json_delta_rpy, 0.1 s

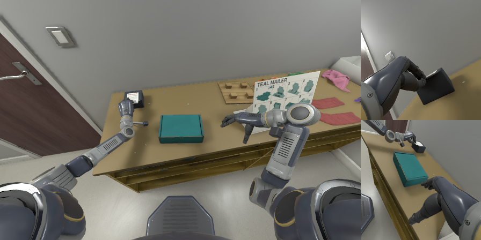R 407 -247 951, -6 19 -98, 72 69 9, 96, tips 15 -12 123, 21 105 125, 4 106 126, -13 106 121, -28 105 102. L 683 306 882, 87 16 -47, -46 -9 -88, 0, tips 15 -39 124, 21 -51 126, 5 -52 125, -12 -50 122, -28 -49 109. Base. Head -1 51. Camera 109 -1 1415, 63 -1 -78, -1 -100 0

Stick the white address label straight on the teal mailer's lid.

{"left": {"position": {"x": 0.2, "y": 0.1, "z": 4.1}}}
